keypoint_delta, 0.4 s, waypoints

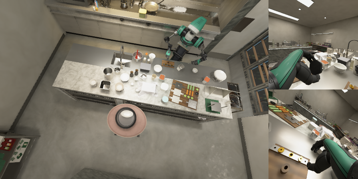R 737 1750 1370, 4 97 -22, -26 -21 -94, 44, tips 15 17 124, 24 76 125, 6 76 125, -10 40 67, -22 39 59. L 1111 1614 1178, -83 55 7, 38 48 79, 48, tips 15 -13 124, 24 -76 125, 6 -75 125, -10 -43 55, -22 -42 51. Base. Camera 1925, 5 93 37, 100 -5 0

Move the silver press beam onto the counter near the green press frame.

R566594413483493552496519555t500500500i500499500m500500500r500500500l500500500 L500500500495492488506507512t502477496i499511498m500511497r500501500l500500500 B500500500
